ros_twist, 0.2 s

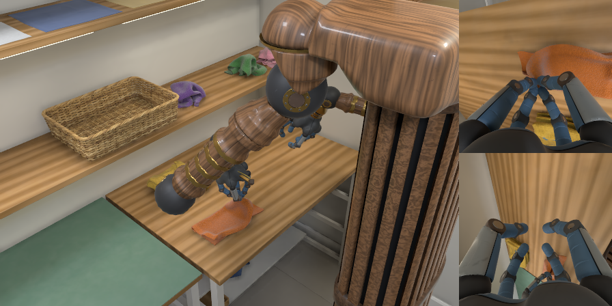R 517 -360 230, 57 0 -82, -58 71 -41, 49, tips 0 -35 179, 34 0 179, 0 34 179, -35 0 179. L 528 -50 105, -2 -28 -96, -66 73 -20, 2, tips 0 18 177, 7 0 180, -5 -3 180, -14 3 174. Base. Camera -407 936 1196, 59 -59 -55, -72 -69 -3

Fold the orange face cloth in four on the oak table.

right_twist: {linear: {x: 0.000, y: 0.000, z: 0.000}, angular: {x: 0.00, y: 0.00, z: 0.00}}
right_gripper: {position: 0.049}
right_thumb: {thumb_x: 0.000, thumb_y: 0.000, thumb_z: 0.000}
right_index: {index_x: 0.000, index_y: 0.000, index_z: 0.000}
right_middle: {middle_x: 0.000, middle_y: 0.000, middle_z: 0.000}
right_ring: {ring_x: 0.000, ring_y: 0.000, ring_z: 0.000}
left_twist: {linear: {x: -0.006, y: -0.089, z: -0.017}, angular: {x: 0.07, y: 0.01, z: 0.00}}
left_gripper: {position: 0.000}
left_thumb: {thumb_x: 0.000, thumb_y: 0.000, thumb_z: 0.000}
left_index: {index_x: 0.000, index_y: 0.000, index_z: 0.000}
left_middle: {middle_x: 0.000, middle_y: 0.000, middle_z: 0.000}
left_ring: {ring_x: 0.000, ring_y: 0.000, ring_z: 0.000}
cmd_vel: {linear: {x: 0.000, y: 0.000}, angular: {z: 0.00}}
